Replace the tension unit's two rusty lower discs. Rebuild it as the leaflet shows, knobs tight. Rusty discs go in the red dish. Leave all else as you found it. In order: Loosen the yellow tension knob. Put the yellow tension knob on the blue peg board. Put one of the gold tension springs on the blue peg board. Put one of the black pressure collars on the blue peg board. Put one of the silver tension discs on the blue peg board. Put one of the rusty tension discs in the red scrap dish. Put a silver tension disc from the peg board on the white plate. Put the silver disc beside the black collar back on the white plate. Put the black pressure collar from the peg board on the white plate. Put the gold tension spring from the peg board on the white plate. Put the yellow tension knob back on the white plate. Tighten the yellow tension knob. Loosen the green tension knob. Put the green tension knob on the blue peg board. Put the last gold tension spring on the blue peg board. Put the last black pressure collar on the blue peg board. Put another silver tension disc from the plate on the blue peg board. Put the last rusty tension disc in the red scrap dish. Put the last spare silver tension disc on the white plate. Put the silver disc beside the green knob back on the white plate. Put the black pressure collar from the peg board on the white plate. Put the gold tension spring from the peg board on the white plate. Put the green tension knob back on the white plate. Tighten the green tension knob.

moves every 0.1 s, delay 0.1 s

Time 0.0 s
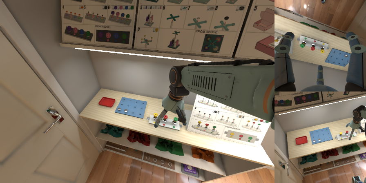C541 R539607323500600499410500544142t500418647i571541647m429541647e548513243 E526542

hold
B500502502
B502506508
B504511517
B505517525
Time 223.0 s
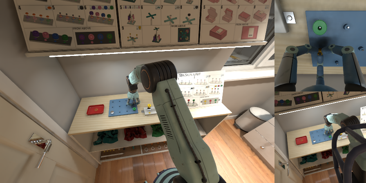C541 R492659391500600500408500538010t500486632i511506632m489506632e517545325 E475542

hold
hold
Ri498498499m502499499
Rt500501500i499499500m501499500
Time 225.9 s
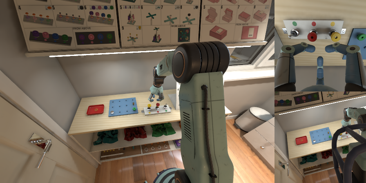C541 R540639384499600501408499538030t500477633i520511632m479512632e541526312 E475542

R541503494
R534508495
R521518497
R510527499
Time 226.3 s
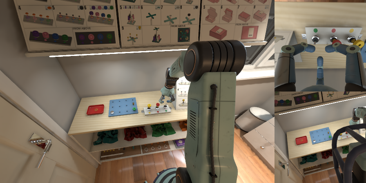C541 R556641381499600500408499538030t500477633i520511632m479512632e546526312 E475542

R503530500
R501527500
R500520500
R499512500
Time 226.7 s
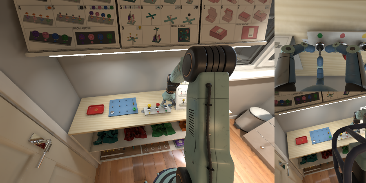C541 R559653381500600500408500538030t500477633i520511632m479512632e548531318 E475542

R499505500
hold
hold
Rt500506499i496498500m504498500
hold
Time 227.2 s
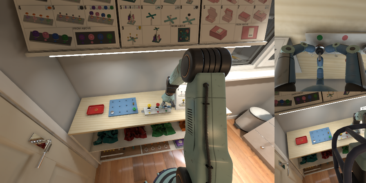C541 R558656381500600500408500538030t500477633i520511632m479512632e548532319 E475542

Rt500505500i496498500
Rt500503500i496498500m504498500
Rt500498500i496498500m504498500
R500501500i496498500m504498500
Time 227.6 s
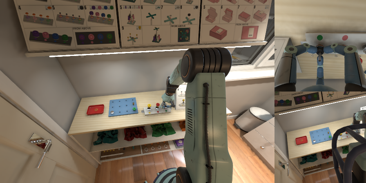C541 R558656381500600500408500538020t500483633i515509632m483510632e548532319 E475542

Ri498499500m504498500
Ri501500500m504498500
Rt500501500i499499500m501500500
Rt500503499i496498498m502499498
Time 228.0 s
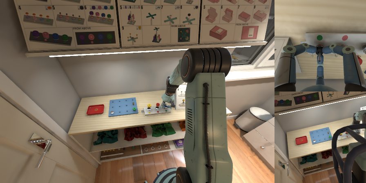C541 R558656381500600500408500538017t500480632i513508633m487507633e548532319 E475542

R500499500m502498497
R500495500m502499498
R501489500i497498498
R501485500
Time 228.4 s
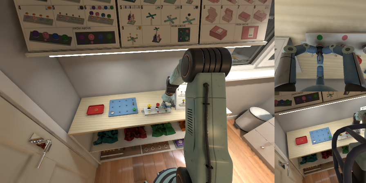C541 R558655381500600500408500538015t500482632i512507632m488507632e548532319 E475542

R500482500
R500480500
R499479501t500502499i496497498m503498499
R496479502
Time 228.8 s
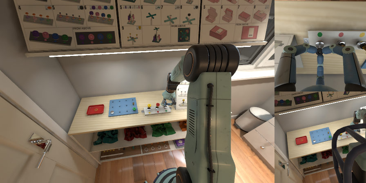C541 R558648381500600501408500538015t500482632i512507632m488507632e547528315 E475542

R490480504
R479486507
R469494511m503499498
R459498515
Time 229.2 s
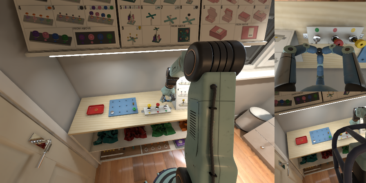C541 R554640382500600500408500538015t500482632i512507632m488507632e545526312 E475542

R453500517
R450501518
R451500518
R450500518
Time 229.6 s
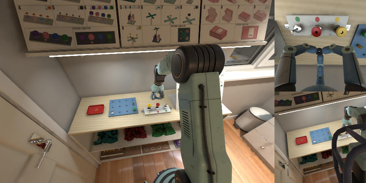C541 R535639390500600500408500538015t500482632i512507632m488507632e538530316 E475542

R450500518
R449500518
R450501518
R452504517
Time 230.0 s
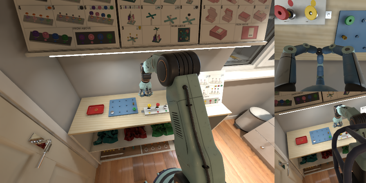C541 R513639398501600500408501538015t500482632i512507632m488507632e528537322 E475542

R456509516
R464519514
R474527510
R485530506
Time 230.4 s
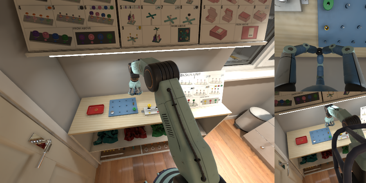C541 R494643405501600500408501538015t500482632i512507632m488507632e519548328 E475542

R494527503
R498520500
R499512500
R500506500
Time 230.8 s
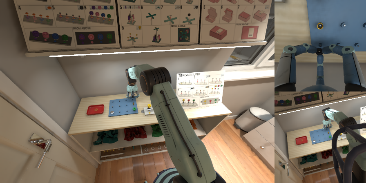C541 R490655406500600500408500538015t500482632i512507632m488507632e516556332 E475542

hold
hold
hold
R500503499
R499506499
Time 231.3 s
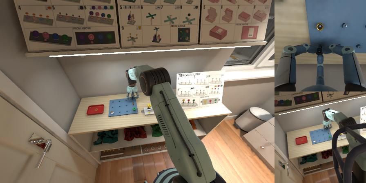C541 R490656407500600500408500538015t500482632i512507632m488507632e516556332 E475542

R499507500
R499506500
R500506500
R500504500t500503498i496498497m502499499
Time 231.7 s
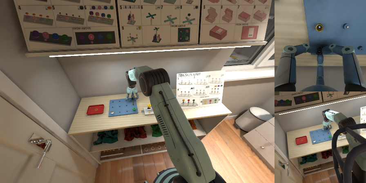C541 R490659406500600500408500538015t500482632i512507632m488507632e516557333 E475542

R500502500
R500501500
hold
hold
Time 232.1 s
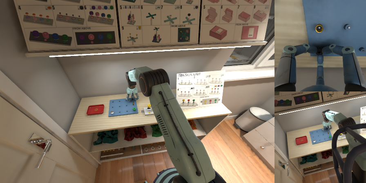C541 R490660406500600500408500538015t500482632i512507632m488507632e516558333 E475542

hold
Rt500501499i498498498m501499499
Rt500500501i499500500m501500500
Rt500498500i502501500m498501500
Rt500496500i504502500m496502500
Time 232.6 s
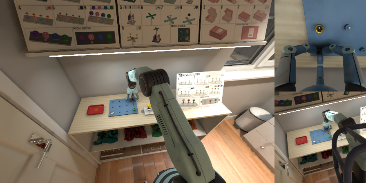C541 R490660406500600500408500538015t500482632i512507632m487507632e516558333 E475542

Rt500490500i511506500m490506500
Rt500492500
Rt500497500
Ri503501500
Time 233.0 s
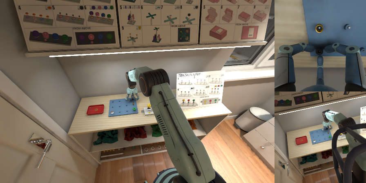C541 R490660406500600500408500538033t500473632i520512632m480512632e516558333 E475542

hold
hold
R500496500
R500490500
R501482499
